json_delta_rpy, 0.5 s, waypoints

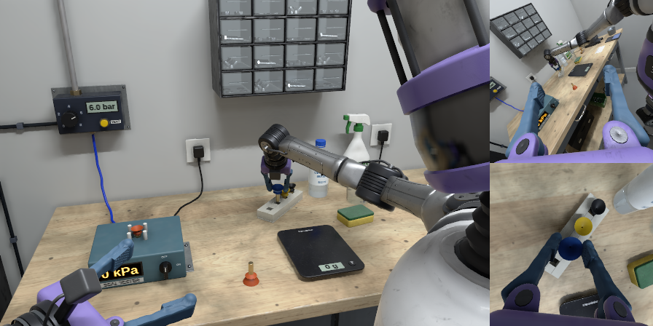R 602 -653 89, 16 -44 -88, -93 -37 1, 34. L 385 86 306, -8 -99 -7, -96 10 -28, 100. Camera 74 360 608, 50 -78 -36, -84 -54 -2

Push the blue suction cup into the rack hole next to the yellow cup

{"right": {"position": {"x": 1.1, "y": -0.3, "z": 3.1}, "rotation": {"roll": 5.4, "pitch": 2.4, "yaw": 0.1}, "grip": 0.25}, "left": {"position": {"x": 0.0, "y": 0.2, "z": 0.0}}}
